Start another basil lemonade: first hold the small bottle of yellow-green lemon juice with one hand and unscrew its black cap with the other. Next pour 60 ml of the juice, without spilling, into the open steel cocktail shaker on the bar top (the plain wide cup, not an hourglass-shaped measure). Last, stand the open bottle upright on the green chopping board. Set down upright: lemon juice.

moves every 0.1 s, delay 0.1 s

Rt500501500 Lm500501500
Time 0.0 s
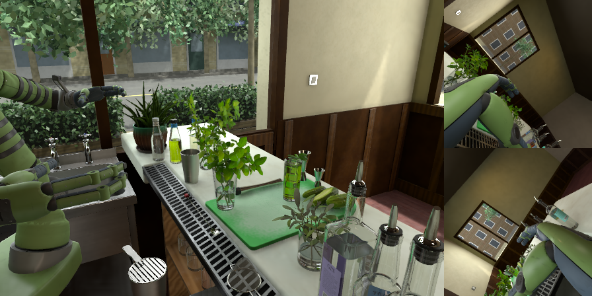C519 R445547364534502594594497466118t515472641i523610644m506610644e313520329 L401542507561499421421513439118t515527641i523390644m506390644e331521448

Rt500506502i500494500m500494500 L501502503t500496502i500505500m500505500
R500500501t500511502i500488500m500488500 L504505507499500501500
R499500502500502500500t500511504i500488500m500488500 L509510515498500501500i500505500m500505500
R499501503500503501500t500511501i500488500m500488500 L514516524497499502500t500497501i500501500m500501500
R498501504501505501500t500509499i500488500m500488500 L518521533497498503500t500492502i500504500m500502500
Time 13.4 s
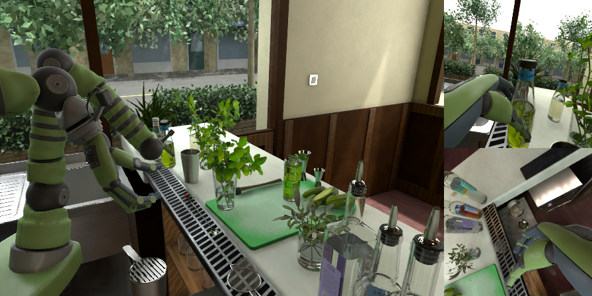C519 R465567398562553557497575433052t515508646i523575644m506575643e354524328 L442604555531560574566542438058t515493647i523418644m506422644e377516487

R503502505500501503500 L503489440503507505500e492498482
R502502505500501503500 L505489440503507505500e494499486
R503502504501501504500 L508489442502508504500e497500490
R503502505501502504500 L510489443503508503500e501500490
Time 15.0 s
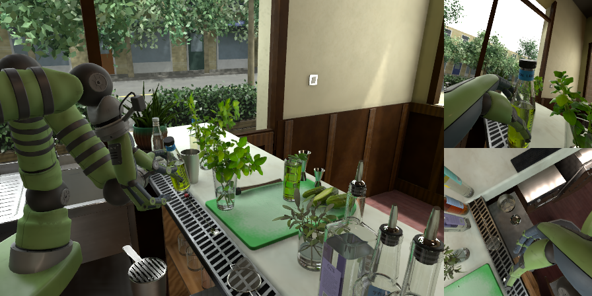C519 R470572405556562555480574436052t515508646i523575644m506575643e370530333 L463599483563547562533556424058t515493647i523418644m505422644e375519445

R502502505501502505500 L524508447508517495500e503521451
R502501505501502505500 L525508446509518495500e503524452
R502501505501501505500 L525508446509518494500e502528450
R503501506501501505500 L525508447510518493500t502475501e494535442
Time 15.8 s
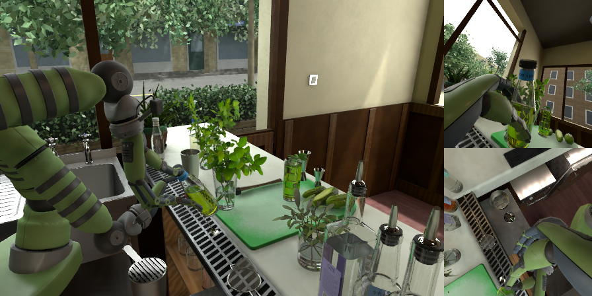C519 R473574408550567554469573439052t515508646i523575644m506575643e379533337 L482604446589525539512569429058t514493647i523418644m505422644e375537410

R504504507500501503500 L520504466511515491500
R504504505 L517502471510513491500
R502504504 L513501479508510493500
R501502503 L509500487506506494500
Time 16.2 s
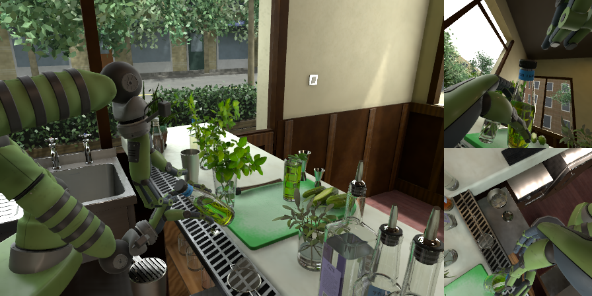C519 R474576410548569554465572439052t515508646i523575644m506575643e382535340 L490605433596511525507577437058t514493647i523418644m505422644e377549399

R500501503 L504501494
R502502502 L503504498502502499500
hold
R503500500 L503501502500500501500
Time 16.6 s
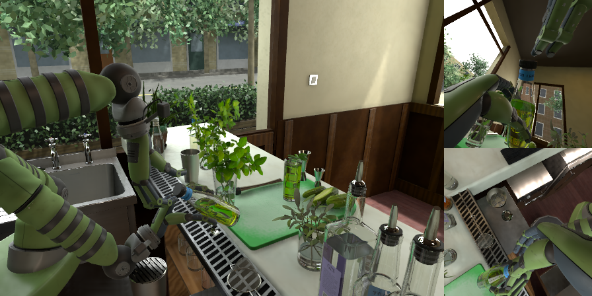C519 R473576411549569554465572439052t515508646i523575644m506575643e383535340 L491603429598504520508580440058t514493647i523418644m505422644e378554395

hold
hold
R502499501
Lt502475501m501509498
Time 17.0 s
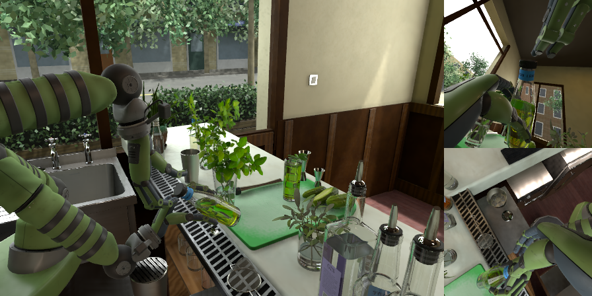C519 R474576411549569554465572439052t515508646i523575644m506575643e383536340 L492603429598505519508579440058t514493647i523418644m505422644e378553395

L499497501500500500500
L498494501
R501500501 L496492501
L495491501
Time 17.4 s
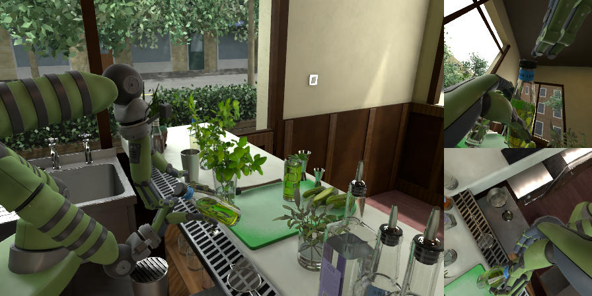C519 R474577411549569554465572439052t515508646i523575644m506575643e383536340 L492603429598505519508579440059t514494647i523418644m506422644e377553396

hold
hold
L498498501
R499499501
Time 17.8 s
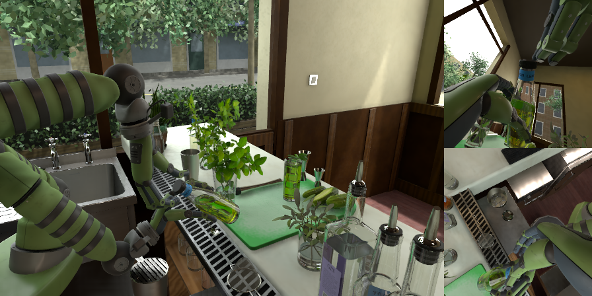C519 R475576411548569554465572439052t515508646i523575644m506575643e383536340 L491601429598505519508579440059t514494647i523418644m506422644e376551397

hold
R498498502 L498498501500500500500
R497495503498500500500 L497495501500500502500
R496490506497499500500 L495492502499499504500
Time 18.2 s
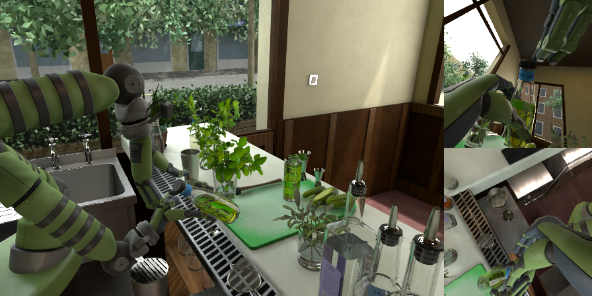C519 R475576411549569554465572439052t515508646i523575644m506575643e383535340 L491601429598505519508579440059t514494647i523418644m506422644e375551397

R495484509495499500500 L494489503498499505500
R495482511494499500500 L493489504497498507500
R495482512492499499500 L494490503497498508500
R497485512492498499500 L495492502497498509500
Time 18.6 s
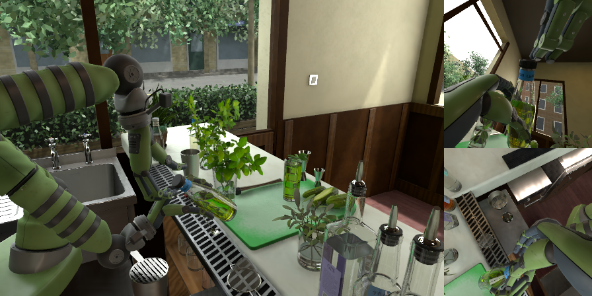C519 R473572413548572551466569436052t515508646i523575644m506575643e383535344 L490598430597511520504578438059t514494647i523418644m506422644e372545401

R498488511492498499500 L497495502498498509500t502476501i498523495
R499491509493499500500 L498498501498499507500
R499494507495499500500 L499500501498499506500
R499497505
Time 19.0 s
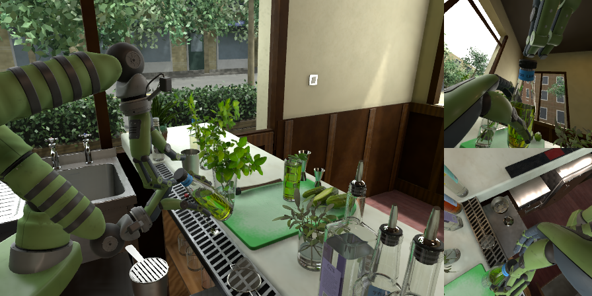C519 R473568416547576545468563429052t515508646i523575644m506575643e385535351 L488597431595522522497577436059t514494646i523418644m506422644e369539407

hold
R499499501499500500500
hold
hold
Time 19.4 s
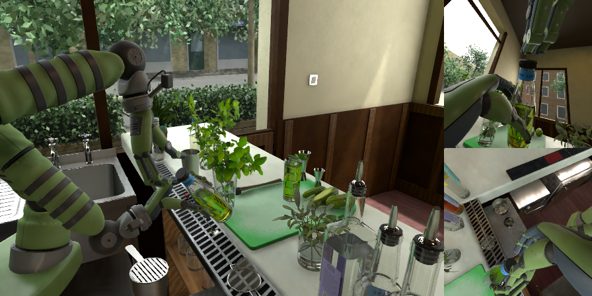C519 R473567417547577544468561427052t515508646i523575644m506575643e386535353 L489598431594525522495576435059t514494646i523418644m506422644e369537409

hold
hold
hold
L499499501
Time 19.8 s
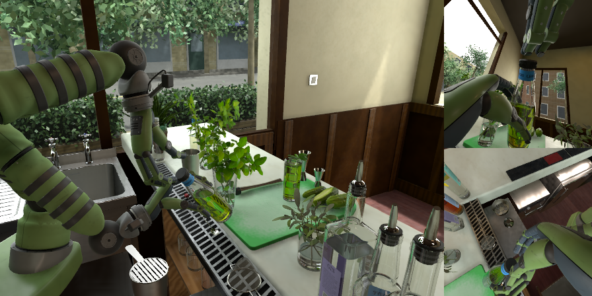C519 R473567417547577543468560427052t515508646i523575644m506575643e386535354 L489598431594525522495576435059t514494646i523418644m506422644e369537409

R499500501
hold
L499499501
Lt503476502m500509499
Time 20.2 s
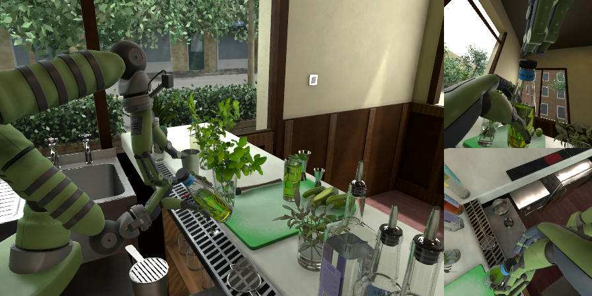C519 R473568417547577543468560427052t515508646i523575644m506575643e386535354 L489598431594525522495576435059t514494646i523418644m506422644e369537409

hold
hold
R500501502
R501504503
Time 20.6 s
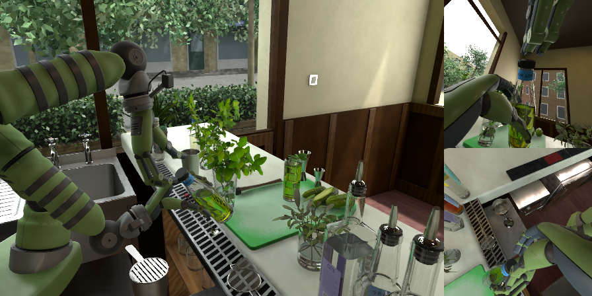C519 R473568417547577543468560427052t515508646i523575644m506575643e386535354 L489598431594525522495576435059t515494647i523419644m506422645e369537409

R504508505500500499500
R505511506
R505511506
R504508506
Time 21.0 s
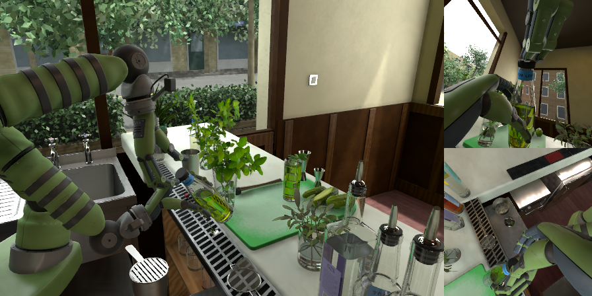C519 R475570418547577543468561427052t515508646i523575644m506575643e387536354 L489598431594525522495576435059t515494647i523419644m506422645e369537409

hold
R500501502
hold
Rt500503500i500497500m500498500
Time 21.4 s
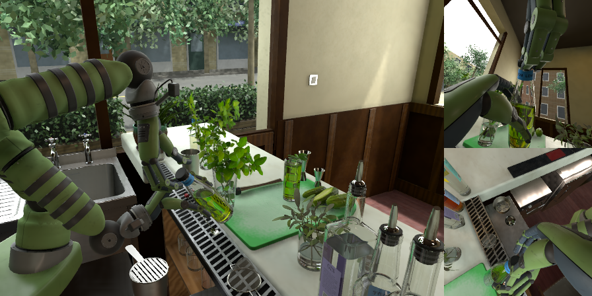C519 R476572420548577543468561427052t515508646i523575644m506575643e388537355 L489598431594525522495576435059t515494647i523419644m506422645e369537409

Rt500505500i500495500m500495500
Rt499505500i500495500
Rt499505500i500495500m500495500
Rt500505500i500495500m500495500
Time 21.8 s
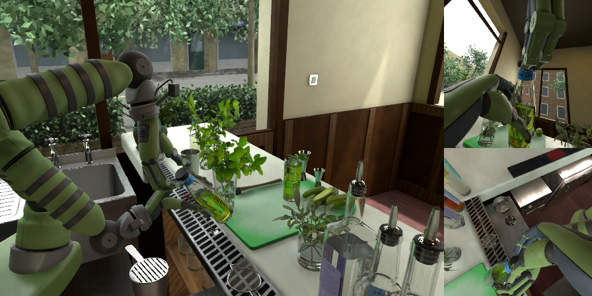C519 R476572420548577543468561427042t515513646i523570644m506570643e388537355 L489598431594525522495576435059t515494647i523419644m506422645e369537409

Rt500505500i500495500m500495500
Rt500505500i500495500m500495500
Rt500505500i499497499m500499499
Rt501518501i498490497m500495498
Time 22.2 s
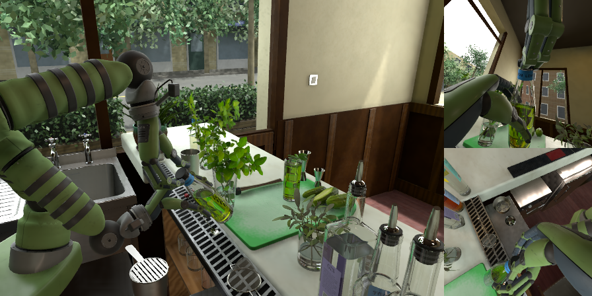C519 R476572420548577543468561427032t515518647i524565644m506566644e388537355 L489598431594525522495576435059t515494647i523419644m506422645e369537409

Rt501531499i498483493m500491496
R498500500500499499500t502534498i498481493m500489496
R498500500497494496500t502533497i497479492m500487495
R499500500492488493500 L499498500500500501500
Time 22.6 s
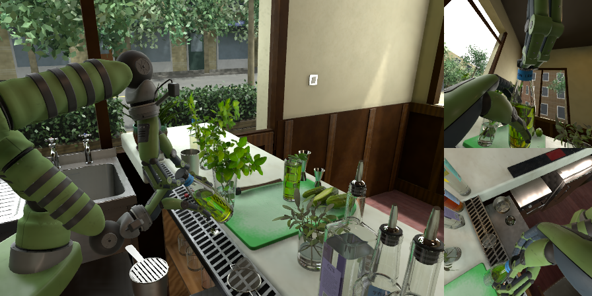C519 R476572420548577543469561427027t514523647i524564643m506566644e388537355 L489598431594525522495576435059t515494647i523419644m506422645e369538409

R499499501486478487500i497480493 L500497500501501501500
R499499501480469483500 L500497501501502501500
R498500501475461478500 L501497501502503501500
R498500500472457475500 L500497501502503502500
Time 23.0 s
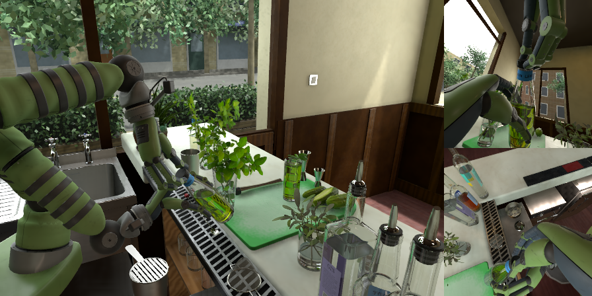C519 R476572420548576544493553415027t514523647i524564643m506566644e384534353 L489598431594526522494576436059t515494647i523419644m506423645e369537409

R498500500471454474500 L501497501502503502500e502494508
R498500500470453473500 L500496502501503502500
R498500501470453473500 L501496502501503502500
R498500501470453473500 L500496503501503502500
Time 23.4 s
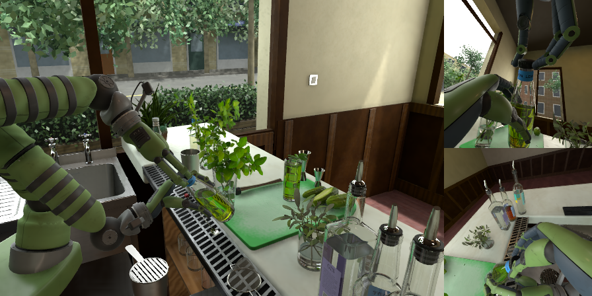C519 R476572420548576543549517415027t514523647i524563644m506566644e375529344 L490598431594527519490578438059t514494647i523419644m506422645e370536411

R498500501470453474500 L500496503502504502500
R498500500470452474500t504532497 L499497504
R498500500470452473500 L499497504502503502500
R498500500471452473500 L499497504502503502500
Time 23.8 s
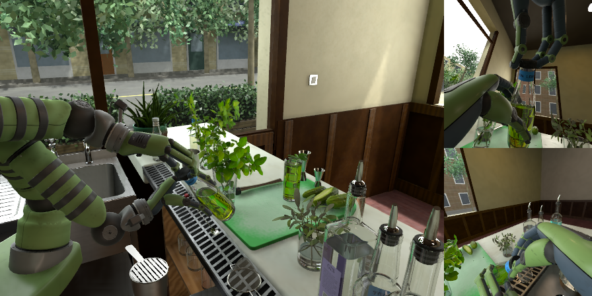C519 R476572420548577543585472456027t514523647i524563644m506566644e365526335 L490597432594529516486579440059t514494647i523419644m506422645e369534413

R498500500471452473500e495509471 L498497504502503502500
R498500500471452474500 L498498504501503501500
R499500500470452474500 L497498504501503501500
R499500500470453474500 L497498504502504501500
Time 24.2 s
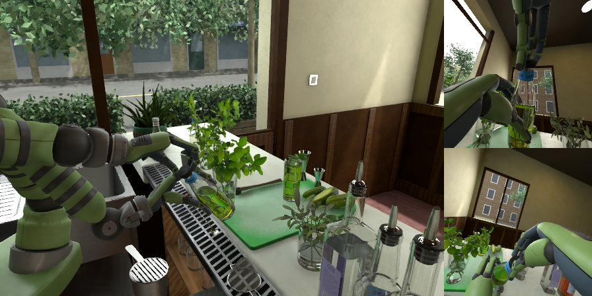C519 R476572420548576543578440519027t515523648i524563644m506566644e361528326 L490597433594531514483580442059t515494647i523419644m506423645e369533415

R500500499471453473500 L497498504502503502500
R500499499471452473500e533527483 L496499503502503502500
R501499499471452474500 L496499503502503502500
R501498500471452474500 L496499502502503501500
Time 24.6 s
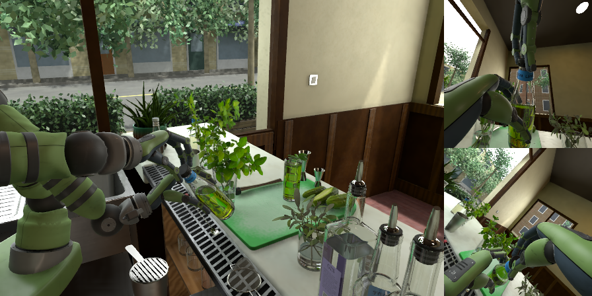C519 R475572420548577542524442578027t514523648i524563644m506566644e372538317 L489597434594533511478581445059t515494647i523419644m506423645e368531418

R500499500471452474500 L496499502501503501500
R501499500471452474500 L496500502501503501500
R501499500470453474500 L496500501502503502500
R501499500470453474500 L497500501502503502500
